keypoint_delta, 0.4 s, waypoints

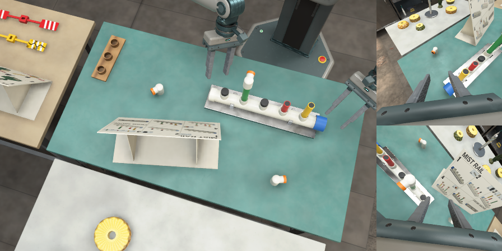R 57 1207 612, -13 90 -41, -90 -28 -33, 59. L 471 1265 455, -47 79 -40, -65 0 76, 59. Base. Camera 1476, -4 94 33, 100 4 0

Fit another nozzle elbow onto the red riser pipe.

R415548501480513574543515497 L500500500500500500500500500 B500500500
